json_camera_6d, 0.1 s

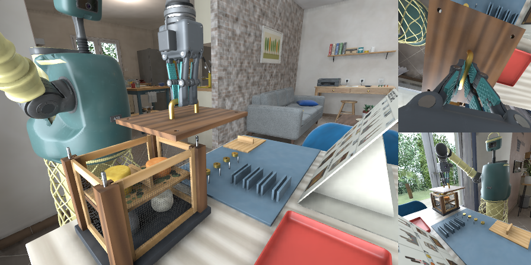R -33 -80 428, 3 96 28, 75 16 -64, 11. Base. Camera 328, -3 -96 -29
{"arm": {"position": [-0.033, -0.080, 0.428], "rotation": [0.656, -0.233, 0.718, 0.754, 0.162, -0.636], "gripper": 0.011}, "base": [0.000, 0.000, 0.000]}

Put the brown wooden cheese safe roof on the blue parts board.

{"arm": {"position": [0.009, -0.091, 0.458], "rotation": [0.655, -0.237, 0.717, 0.754, 0.157, -0.638], "gripper": 0.000}, "base": [0.000, 0.000, 0.000]}
